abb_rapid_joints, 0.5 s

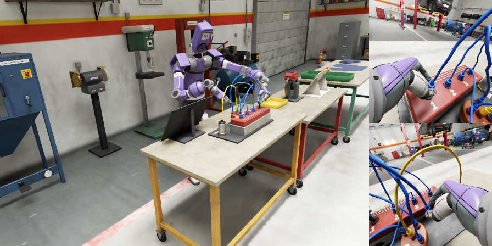R joints 55 29 -34 104 25 -67 82, 601 -89 208, 30 61 -74, 90 -44 -1, 1, tips 14 35 124, 19 58 125, 6 44 67, -10 38 58. L joints 84 38 -70 58 106 -38 15, 670 161 178, -1 -69 -72, -100 -1 1, 6, tips 15 -32 124, 15 -62 125, 7 -45 63, -10 -38 59. Torso joints 491. Base. Camera 2104 -1341 791, -82 46 -35, 51 86 -7
T_ROB_R: MoveAbsJ [54.8,29.1,-33.7,103.8,25.2,-66.8,81.6], vmax, fine, tool0;
T_ROB_R: g_MoveTo 1.0;
T_ROB_R: Set_thumb [14.0,34.8,123.9];
T_ROB_R: Set_index [18.8,57.9,125.2];
T_ROB_R: Set_middle [6.1,43.7,66.5];
T_ROB_R: Set_ring [-9.9,37.9,58.2];
T_ROB_L: MoveAbsJ [84.5,38.3,-70.1,58.0,105.9,-38.2,15.2], vmax, fine, tool0;
T_ROB_L: g_MoveTo 6.4;
T_ROB_L: Set_thumb [14.6,-32.1,124.1];
T_ROB_L: Set_index [15.3,-62.5,125.1];
T_ROB_L: Set_middle [6.9,-44.6,63.0];
T_ROB_L: Set_ring [-9.8,-37.7,58.9];
Set_torso [490.9];
Set_base [0.0,0.0,0.0];

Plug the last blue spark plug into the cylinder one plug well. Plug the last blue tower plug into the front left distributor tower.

T_ROB_R: g_MoveTo 0.4;
T_ROB_R: Set_thumb [18.2,53.5,117.3];
T_ROB_R: Set_index [19.6,38.5,116.9];
T_ROB_R: Set_middle [6.1,43.6,67.0];
T_ROB_R: Set_ring [-9.9,37.8,58.2];
T_ROB_L: MoveAbsJ [83.6,37.8,-69.6,57.1,106.2,-37.9,14.0], vmax, fine, tool0;
T_ROB_L: g_MoveTo 0.0;
T_ROB_L: Set_thumb [17.5,-52.6,116.4];
T_ROB_L: Set_index [18.8,-42.4,117.3];
T_ROB_L: Set_middle [6.9,-44.6,62.9];
T_ROB_L: Set_ring [-9.8,-37.6,58.9];
Set_base [0.2,-0.1,0.0];
